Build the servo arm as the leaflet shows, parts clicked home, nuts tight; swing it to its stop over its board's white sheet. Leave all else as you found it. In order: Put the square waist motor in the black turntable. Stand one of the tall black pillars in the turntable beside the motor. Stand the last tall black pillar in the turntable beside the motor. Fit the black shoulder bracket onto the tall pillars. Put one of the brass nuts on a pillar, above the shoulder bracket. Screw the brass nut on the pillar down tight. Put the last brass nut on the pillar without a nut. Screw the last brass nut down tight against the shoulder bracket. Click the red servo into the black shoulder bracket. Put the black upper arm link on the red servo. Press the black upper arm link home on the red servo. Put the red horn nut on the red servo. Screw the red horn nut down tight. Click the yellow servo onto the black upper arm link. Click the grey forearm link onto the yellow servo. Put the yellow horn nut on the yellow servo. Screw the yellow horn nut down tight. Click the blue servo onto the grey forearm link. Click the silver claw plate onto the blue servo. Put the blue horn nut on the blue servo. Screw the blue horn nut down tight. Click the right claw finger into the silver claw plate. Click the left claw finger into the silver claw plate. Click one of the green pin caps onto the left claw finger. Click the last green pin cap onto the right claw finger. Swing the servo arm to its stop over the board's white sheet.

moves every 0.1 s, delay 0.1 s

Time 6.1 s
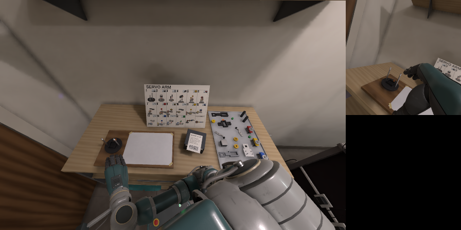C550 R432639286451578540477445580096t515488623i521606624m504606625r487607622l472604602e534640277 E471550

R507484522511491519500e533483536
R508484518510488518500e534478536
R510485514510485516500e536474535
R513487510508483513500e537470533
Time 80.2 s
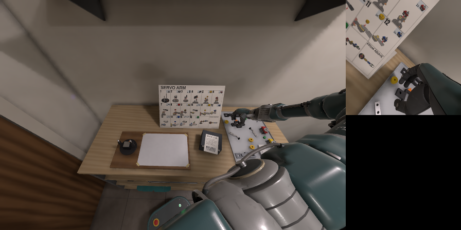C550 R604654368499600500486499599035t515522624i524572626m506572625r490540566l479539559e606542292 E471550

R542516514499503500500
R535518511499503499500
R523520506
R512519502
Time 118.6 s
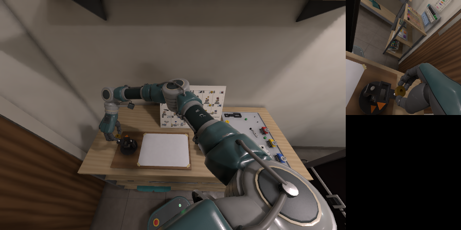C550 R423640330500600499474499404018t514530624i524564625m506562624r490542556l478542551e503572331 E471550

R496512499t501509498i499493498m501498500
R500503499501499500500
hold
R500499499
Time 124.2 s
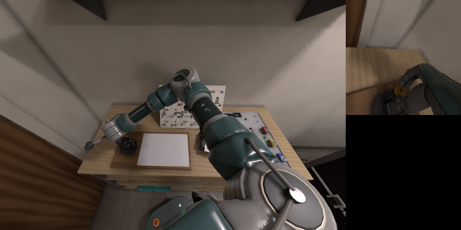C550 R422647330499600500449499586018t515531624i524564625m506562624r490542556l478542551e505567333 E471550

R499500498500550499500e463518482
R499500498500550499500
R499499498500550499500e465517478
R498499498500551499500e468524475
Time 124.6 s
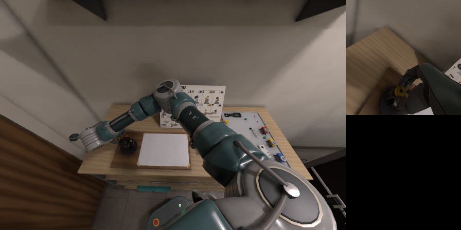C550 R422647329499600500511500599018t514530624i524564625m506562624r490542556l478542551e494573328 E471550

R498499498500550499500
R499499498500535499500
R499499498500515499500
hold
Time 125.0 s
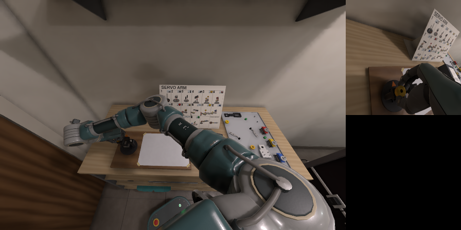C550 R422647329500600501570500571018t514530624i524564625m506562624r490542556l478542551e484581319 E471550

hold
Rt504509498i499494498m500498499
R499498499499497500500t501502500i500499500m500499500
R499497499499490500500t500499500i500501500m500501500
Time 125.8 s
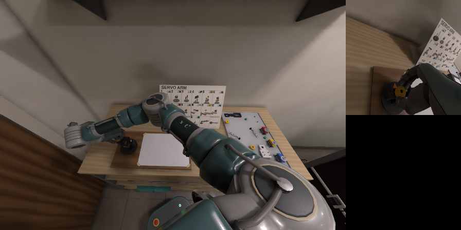C550 R422646329500600501548499588023t513528624i524566625m506566625r490542556l478542551e488579322 E471550

R502499499500446500500i500502500
R502500499500446500500r500499501l500499501e540481521
R501500498500446500500t501499500m500501501r500499504l500500503
R501500498499446500500i500501500m501501501l500499504e537483514
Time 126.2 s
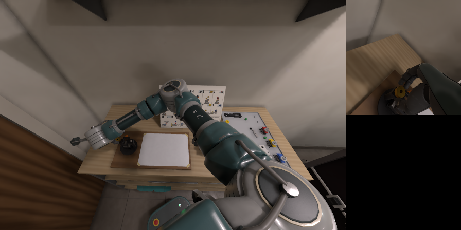C550 R422646329500600501460499592028t513525624i524568625m506567624r490542557l478542552e508569334 E471550

R501500499499447500500m501501501r500499507l501498506
R501499500499452501500t501499500e523480507
R501500500499456500500m500501500r500499505l500499502
R500499500499464500500r500500502l500500502
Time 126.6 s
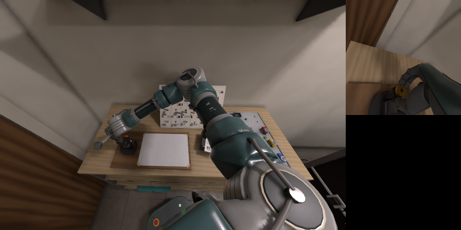C550 R422646329501600501408501538030t515525624i524569625m506569625r490541564l479540558e517560337 E471550

R499499500499474501500
R499499501500480501500
R499499501500482501500l501499501
R498499500500480500500r500500501
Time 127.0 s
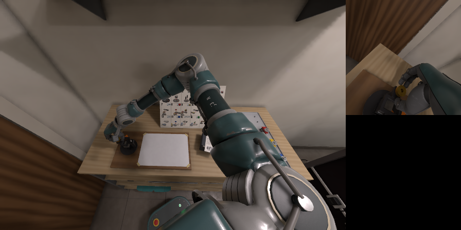C550 R422646329501600500400501503030t515524624i524569625m506570625r490540565l478540559e515553336 E471550

R499500498500477500500e517544503
R500500498500476500500e518555500
R500501499500472500500e507551495
R499501498500464501500e492549490
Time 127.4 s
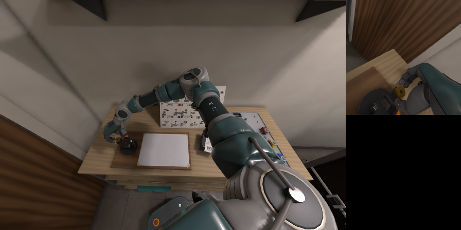C550 R422646329501600500404501470030t515524624i524569625m506570625r490540566l479539560e519568337 E471550

R499501498500457501500
R499501499501451500500
R498500498501451500500
R499500497500468500500
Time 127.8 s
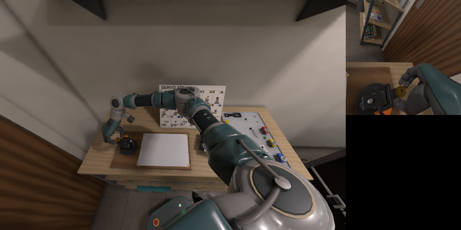C550 R422646329500600500440500420030t515524624i524569625m506570625r490540566l479539560e510582332 E471550

R500499498
hold
hold
hold
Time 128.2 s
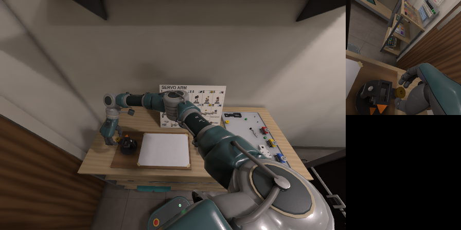C550 R422646329499600499464499407030t515524624i524569625m506570625r490540566l479539560e503582329 E471550

hold
R499500499
R499500499
hold
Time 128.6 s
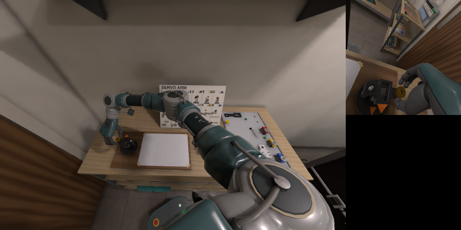C550 R422646329500600500464499407030t515524624i524569625m506570625r490540566l479539560e502582329 E471550

hold
Rt500502500i500497500m500497500
Rt500507500i500495500m500492500
Rt500510500i500495500m500493500
Rt500503500i500495500m500495500
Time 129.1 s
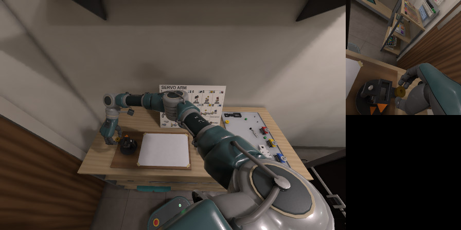C550 R422647329500600500464500407023t515528624i524566625m506565625r490540566l479539560e502582329 E471550

Rt500497500i500495500m500500499
Rt500503499i499498499m500497499
Rt501510498i499497499m500495498r500500498l500501498
Rt501515496i499496498m500494498r500500497l501500497
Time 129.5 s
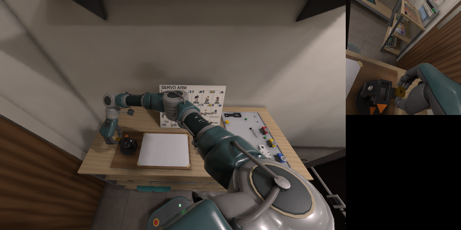C550 R422647329500600500464500407022t515527624i524563625m506563625r490540566l479539560e502582329 E471550

R500500499500503500500t501512497i499496499m500496498
R500500499500520500500m500495498r500500497l501500497
R500500499501539500500r500500497
R501500499501545500500i499495499l500500497e541495513
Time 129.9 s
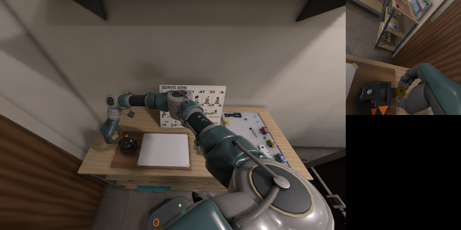C550 R422647329500600500446500416019t515529624i524564625m507563625r490540562l479539556e506582330 E471550

R501500499500543500500t501511497i499494498r500500497l500500498
R500500499500540500500t502512497i499493498m499493498l500500498
R500500498500537500500t502514497r500501497l500501498e517482507
R500500498500533501500l500501498
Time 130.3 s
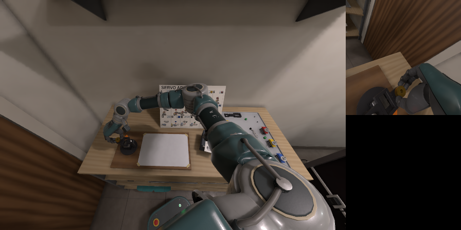C550 R422647330501600501406501465019t514530624i524564625m506563625r490540559l479539554e520579335 E471550

R500500498500531500500t503514496e507494502
R500500497500532500500r499501498l500501499
R500501497500534500500
R499500497500539500500
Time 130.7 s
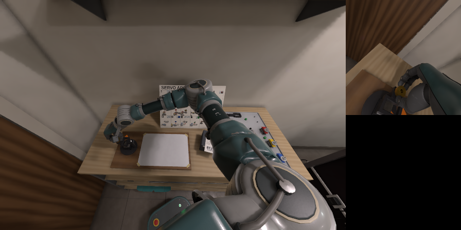C550 R422647330500600501401500512018t514530624i524564625m506563625r490541557l479541552e524575336 E471550

R499500498500543500500
R498500498500548500500t503513496i499492498r500502499l500501499
R498500498500551500500e470522488
R498500498500552499500
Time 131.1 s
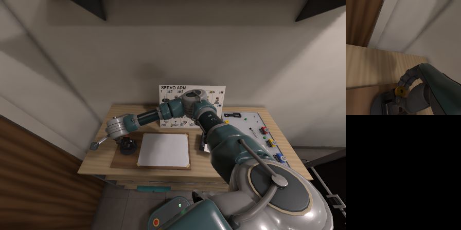C550 R422647330500600500430500571018t514530624i524563625m506563625r490542556l478542551e520585333 E471550

R498499498500552499500e457515482
R498499498500553499500e455509480
R498499498500553499500
R498499498500552499500e457512473
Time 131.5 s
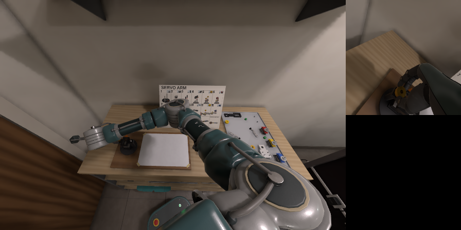C550 R422647330499600500511500599018t513529624i524562625m505563625r490543556l478542551e500592324 E471550

R498499498500552499500e458500476
R498500498500553499500t506515496i498495498e457485480
R498499498500550499500e461477483
R499499498499533499500
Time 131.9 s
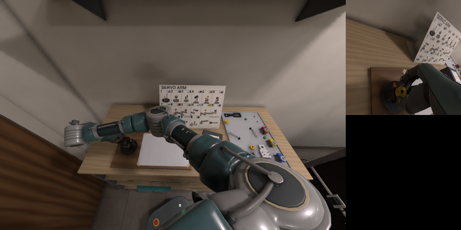C550 R422647330499600501571500571018t513530624i524563625m505563625r490543556l478542551e487591317 E471550

R499499498499513499500e489493494
Rt505512497i499492498m501491497
hold
Rt503510497i499493498m500493497
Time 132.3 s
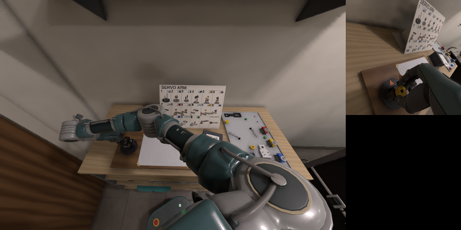C550 R422647329500600501583499555018t514531624i524564625m506564626r490543556l478542551e481587314 E471550

R499499499499499500500t501504499i499498499m500497499
R499498499499497500500t499500500i500501500m499501500
R499497498499491500500t500499500i500502500m500502500
R499497498500482500500t500498500i500502500m500502500
R500498498500469499500t500498500i500502500m500502500
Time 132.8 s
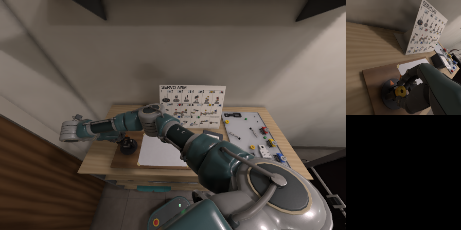C550 R422646329500600500580500560021t514530624i524565625m505566626r490543556l478542551e482586315 E471550

R501498498499457499500t500496500i500504500m500502499e524488522
R502499498499452500500i500503500m500503499
R502500499500451500500r500499501l500500501e532484524
R502500499500451500500t501498500m500501500r500498504l500498504
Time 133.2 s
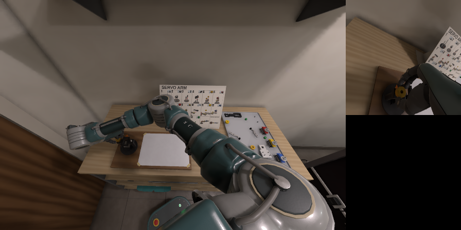C550 R422646329500600500524500597029t514526624i524569625m505570625r490543556l478542551e496580326 E471550

R501499499500451500500m501499500l500499503e537482521
R501500498500451500500r500498506l501499504
R500500499500451500500r500500504e536484515
R500500499499451500500r500500504l501498504
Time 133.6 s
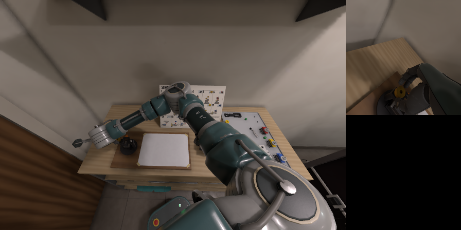C550 R422646329500600501460499592030t515525624i524569625m506570625r490541560l478541554e507575333 E471550

R500499500499451500500r500501503l501499504e530481510
R501500500499454500500r500500502l501499503
R500500500499457500500r500500502l500500502e507471504
R499499500499464501500r500499501e495467501
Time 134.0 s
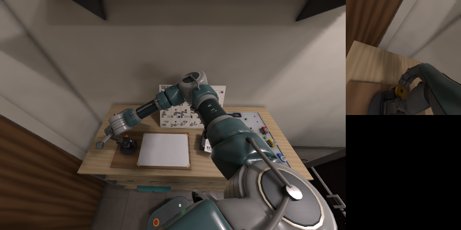C550 R422646329501600501409501541030t515525624i524569625m506569625r490541565l479539559e518567337 E471550

R498498501499473501500r500499501
R499498501500478501500
R499499501501479501500e506516501
R499499500500476500500e513538501
